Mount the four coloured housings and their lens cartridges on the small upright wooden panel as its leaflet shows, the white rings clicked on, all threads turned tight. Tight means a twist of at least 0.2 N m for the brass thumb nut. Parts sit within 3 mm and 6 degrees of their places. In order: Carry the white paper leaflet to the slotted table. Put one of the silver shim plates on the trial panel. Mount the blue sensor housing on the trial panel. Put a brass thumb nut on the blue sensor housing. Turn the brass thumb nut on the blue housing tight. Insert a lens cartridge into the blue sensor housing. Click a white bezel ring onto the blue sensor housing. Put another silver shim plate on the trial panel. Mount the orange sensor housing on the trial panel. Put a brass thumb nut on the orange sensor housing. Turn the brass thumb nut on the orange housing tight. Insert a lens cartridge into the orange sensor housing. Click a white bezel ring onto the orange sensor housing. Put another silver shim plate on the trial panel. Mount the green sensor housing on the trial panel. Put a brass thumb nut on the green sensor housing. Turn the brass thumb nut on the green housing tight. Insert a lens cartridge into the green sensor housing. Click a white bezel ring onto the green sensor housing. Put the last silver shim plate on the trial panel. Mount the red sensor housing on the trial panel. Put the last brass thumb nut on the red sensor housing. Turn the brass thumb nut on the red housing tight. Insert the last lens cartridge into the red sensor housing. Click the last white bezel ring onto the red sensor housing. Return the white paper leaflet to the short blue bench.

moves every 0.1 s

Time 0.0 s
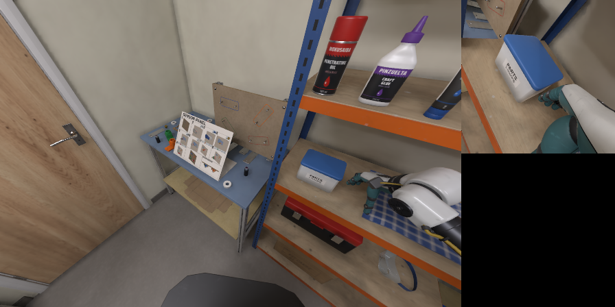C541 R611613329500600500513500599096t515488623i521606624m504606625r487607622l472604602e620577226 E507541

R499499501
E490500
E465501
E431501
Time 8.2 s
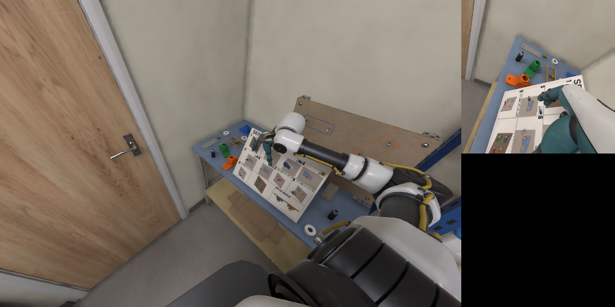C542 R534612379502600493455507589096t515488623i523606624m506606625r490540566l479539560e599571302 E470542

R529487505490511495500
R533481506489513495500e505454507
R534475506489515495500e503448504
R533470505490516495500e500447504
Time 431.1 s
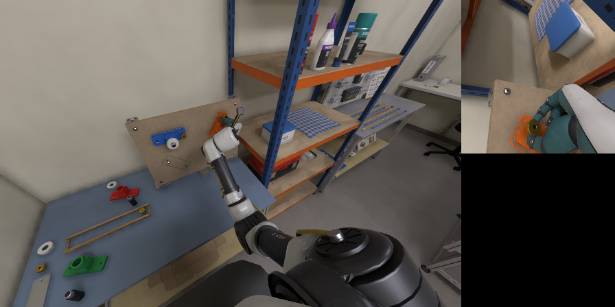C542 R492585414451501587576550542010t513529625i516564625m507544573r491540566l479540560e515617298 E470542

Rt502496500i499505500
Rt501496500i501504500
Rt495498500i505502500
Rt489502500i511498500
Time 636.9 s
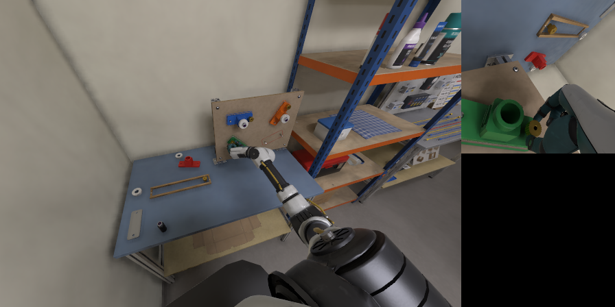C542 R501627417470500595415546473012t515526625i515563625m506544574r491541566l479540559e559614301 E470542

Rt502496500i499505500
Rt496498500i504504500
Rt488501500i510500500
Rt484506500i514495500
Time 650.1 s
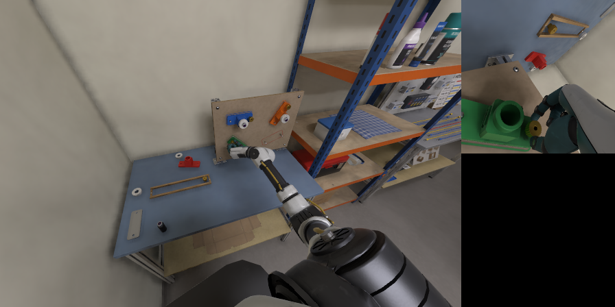C542 R501627417470500595415546473009t509529625i520562625m506544574r491541566l479540559e558614301 E470542

Rt510506498i495495498
Rt508507498i497495498
Rt504499500i498502500
Rt503496500i499505500
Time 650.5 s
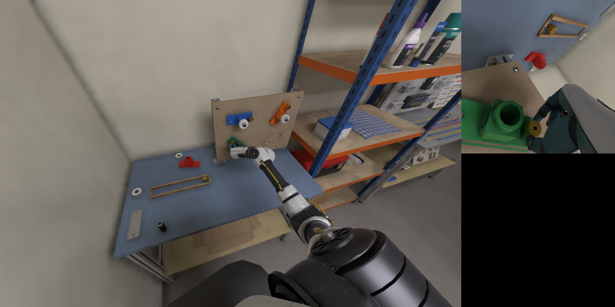C542 R501627417470500595415546473012t515526625i515563625m506544574r491541566l479540559e558614301 E470542

Rt501496500i500505500
Rt495498500i505503500
Rt487502500i511499500
Rt484507500i514494500
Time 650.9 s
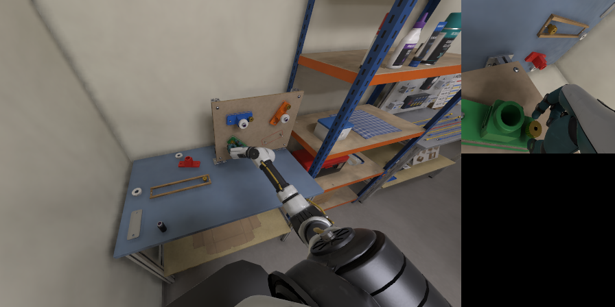C542 R501627417470500595415546473015t507525625i524566625m506544574r491541566l479540559e558614301 E470542

Rt488509500i511492500
Rt496508500i504492500
Rt503508499i498492499
Rt507508499i495492498
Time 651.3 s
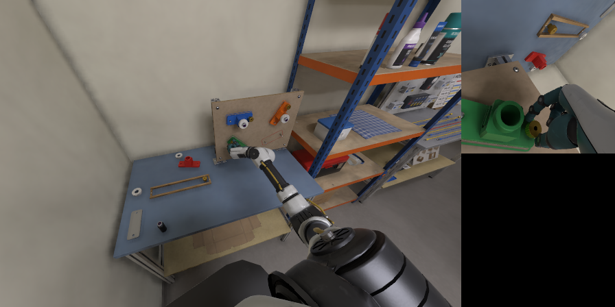C542 R501627417470500595415546474001t500534625i529556625m506544574r491541566l479540559e558614301 E470542

R499498499t507505500i496495499
Ri496497499
Rt507503500
Rt509503499i495498498
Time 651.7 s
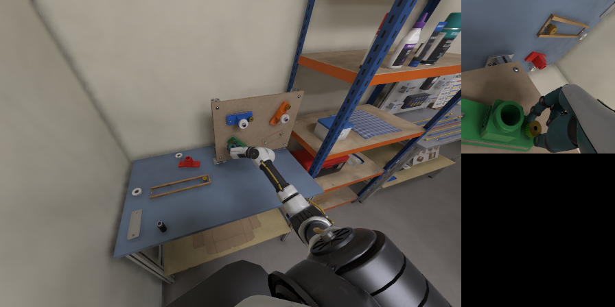C542 R501627417470500595415546474003t502532625i527557625m506544574r491541566l479540559e558614301 E470542

Rt510503499i494498498
Rt511503499i493498498
Rt511505498i494497498
Rt510506498i494496498
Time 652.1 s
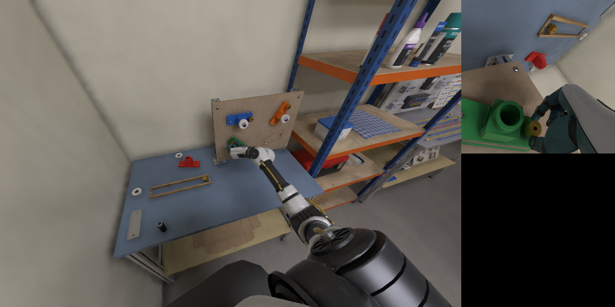C542 R501627417470500595415546474010t511528625i519562625m506544574r491541566l479540559e558614301 E470542

Rt508507498
Rt504500500i497501500
Rt503497500i499504501
Rt502496500i499505500
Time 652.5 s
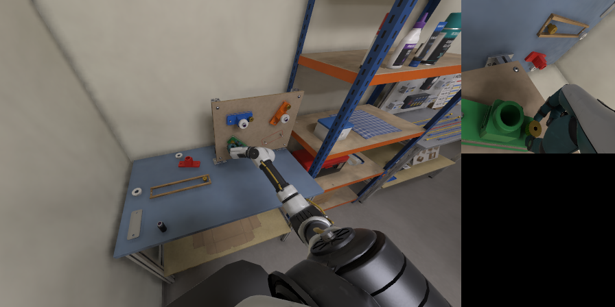C542 R501627417470500595415546473014t515525625i515565625m506544574r491541566l479540559e558614301 E470542

Rt498497500i503504500
Rt490500500i509501500
Rt485505500i514496500
Rt485508500i513492500
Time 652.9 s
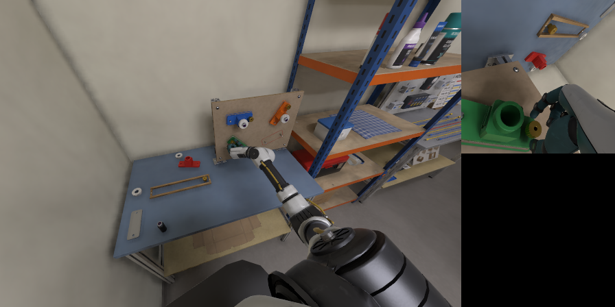C542 R501627417470500595415546473013t503526625i527565625m506544574r491541566l479540559e558614301 E470542

Rt493509500i507492500
Rt501509499i500492499
Rt506509499i495492498
Rt507507499i495493498
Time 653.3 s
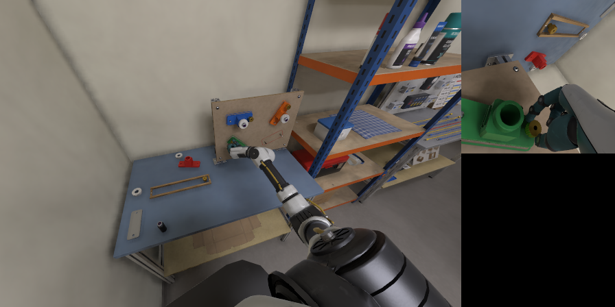C542 R501627417470500595415546474000t500535625i529556625m506544574r491541566l479540559e558614301 E470542

Rt506504500i496496499
Rt507503500i496497499
Rt508502500i495498499
Rt510503499i495498498
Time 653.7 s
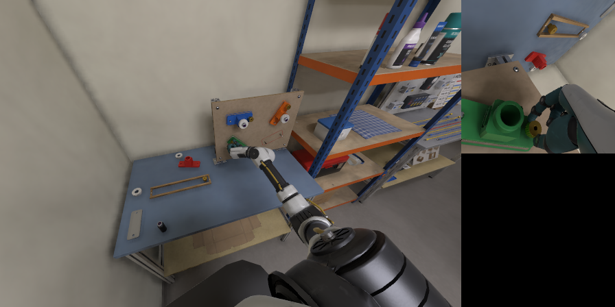C542 R501627417470500595415546473004t503532625i525559625m506544574r491541566l479540559e558614301 E470542

Rt510503499i494498498
Rt511504499i494497498
Rt511505498i494496498
Rt510506498i496495498
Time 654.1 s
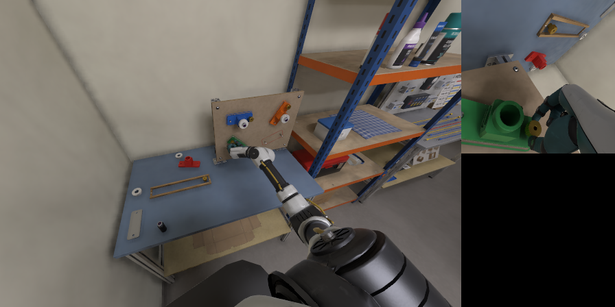C542 R501627417470500595415546474010t512528625i517562625m506544574r491541566l479540559e558614301 E470542

hold
Rt503498500i498503500
Rt502496500i498506500
Rt500496500i500505500
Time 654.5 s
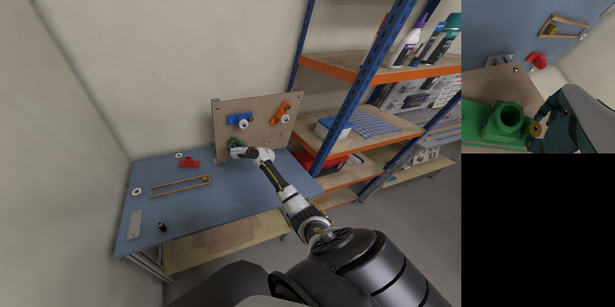C542 R501627417470500595415546473015t515525625i515566625m506544574r491541566l479540559e558614301 E470542

Rt493499500i506502500
Rt487503500i513497500
Rt485507500i515493500
Rt490509500i510492500
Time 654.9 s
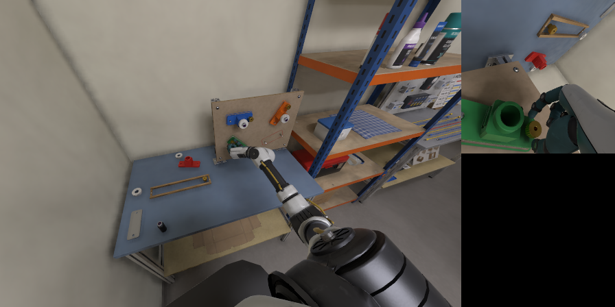C542 R501627417470500595415546473010t501528625i530562625m506544574r491541566l479540559e558614301 E470542

Rt497508500i502493500
Rt504509500i496492499
Rt507508499i495492498
Rt507505500i496495499
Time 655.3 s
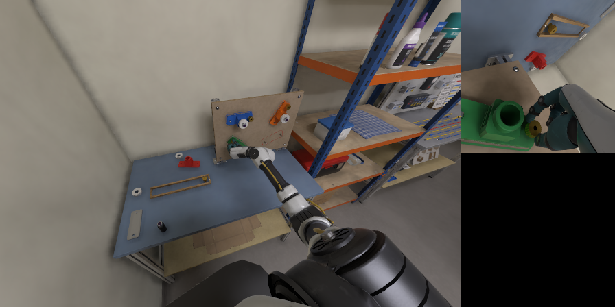C542 R501627417470500595415546474001t501534625i529556625m506544574r491541566l479540559e558614301 E470542

Rt507504500i496497499
Rt507503500i495497499
Rt509503499i495498498
Rt510503499i494498498
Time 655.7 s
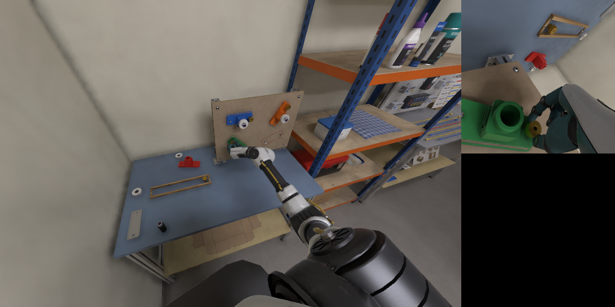C542 R501627417470500595415546473005t504531625i525559625m506544574r491541566l479540559e558614301 E470542

Rt511504499i494497498
Rt511505498i494496498
Rt510506498i495495498
Rt509507498
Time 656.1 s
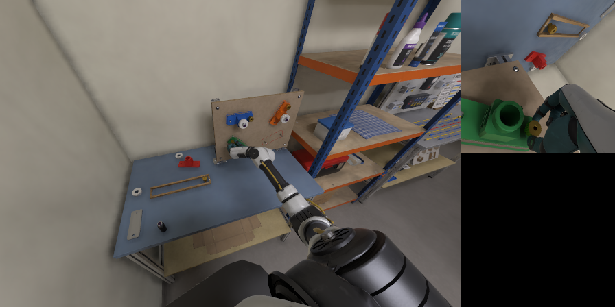C542 R501627417470500595415546474010t513527625i517562625m506544574r491541566l479540559e558614301 E470542

Rt504499500i497502500
Rt503497500i499505500
Rt502496500i499505500
Rt496498500i504504500
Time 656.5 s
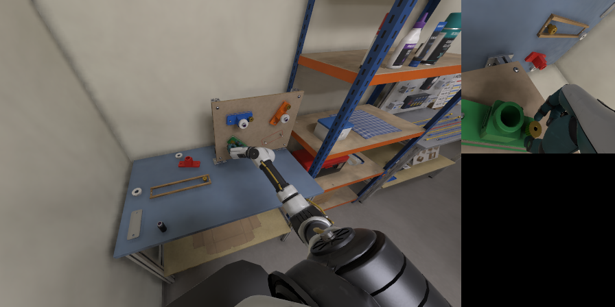C542 R501627417470500595415546473016t516524625i515566625m506544574r491541566l479540559e558614301 E470542

Rt489501500i510500500
Rt484506500i514495500
Rt486508500i512492500
Rt494508500i506492500
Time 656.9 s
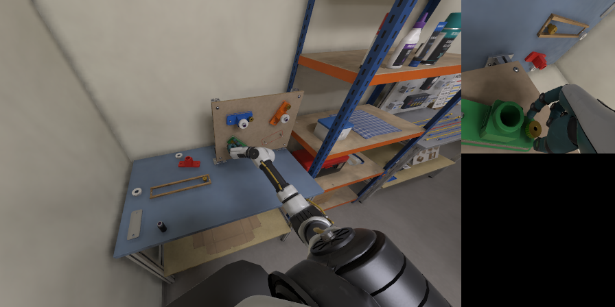C542 R501627417470500595415546474008t498529625i531561625m506544574r491541566l479540559e558614301 E470542

Rt502508499i499492499
Rt507509499i495492498
Rt507505500
Rt506504500
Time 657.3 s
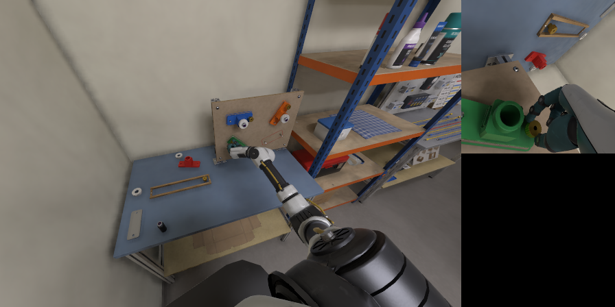C542 R501627417470500595415546474001t501534625i529556625m506544574r491541566l479540559e558614301 E470542

Ri497497499
Rt506504500
Rt507504500i496497499
Rt507504500
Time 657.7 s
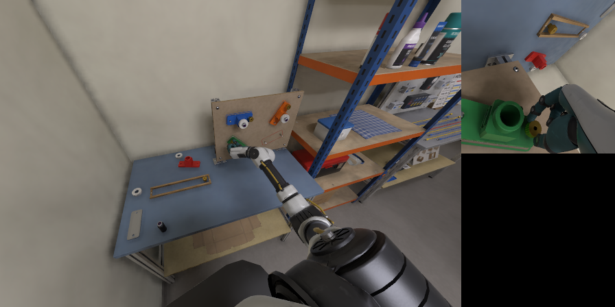C542 R501627417470500595415546474003t502532625i527558625m506544574r491541566l479540559e558614301 E470542

Rt507504499i496497498
Rt507504499
hold
Rt502500500i500501500
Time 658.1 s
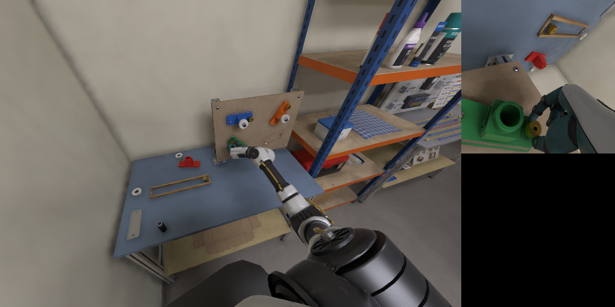C542 R501627417470500595415546473006t504530625i524559625m506544574r491541566l479540559e558614301 E470542

R500498499t500498500i502503500
Rt499497500i503505500
Rt498498500i503503500
Rt496500500i503500500
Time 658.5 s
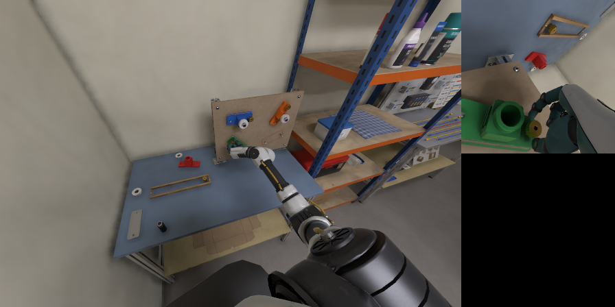C542 R501627417470500595415546473011t503528625i528564625m506544574r491541566l479540559e558614301 E470542

Rt495503500i504497500
Rt495504500i504496500
Rt498505500i502496500
Rt502506500i498495500
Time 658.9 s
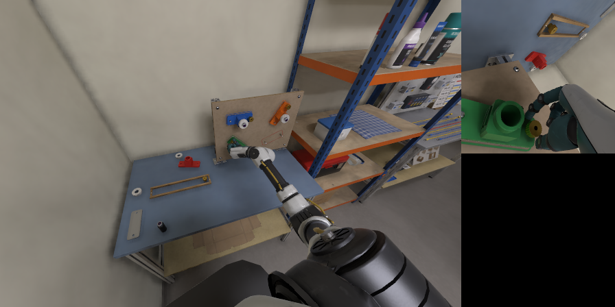C542 R501627418470500595415546474004t498532625i532559625m506544574r491541566l479540559e558614301 E470542

Rt506507500i495493499
Rt507507499i494493498
Rt507504500i496496499
hold
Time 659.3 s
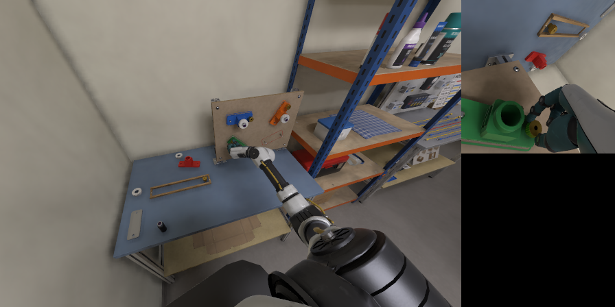C542 R501627418470500595415546473001t500534625i528557625m506544574r491541566l479540559e558614301 E470542

hold
hold
Rt506504500
hold
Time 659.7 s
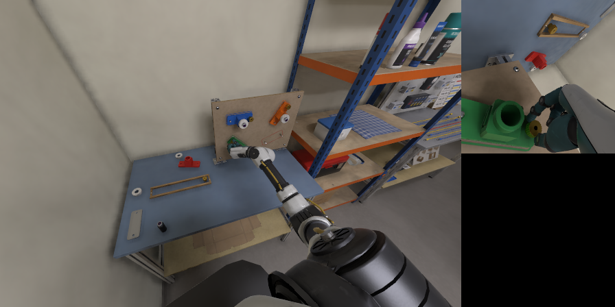C542 R501627418470500595415546473002t501534625i527557625m506544574r491541566l479540559e558614301 E470542

Ri498496498
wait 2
Rt504504500i499496499
Rt500500499i502500500
Rt497497500i504503500
